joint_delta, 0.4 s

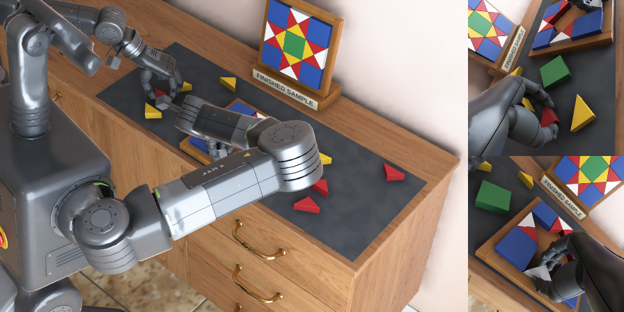R joints 110 18 -114 113 50 -64 94, 477 20 34, 0 0 -100, 96 28 0, 18, tips 15 29 125, 23 62 126, 6 63 125, -10 41 59, -21 40 54. L joints 95 72 -99 111 85 -40 -3, 491 276 20, 0 0 -100, -75 66 -1, 25, tips 15 -26 124, 24 -65 125, 6 -67 125, -10 -41 64, -21 -39 58. Torso joints 171. Camera -265 -959 1292, 43 54 -72, 78 -63 0

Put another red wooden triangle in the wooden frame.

R499486497502502468550486t500501500i500499500m500498500r500500500l500501500 L505501505504504491502484t501494499i499504499m500505499r500500497l500500497 T501
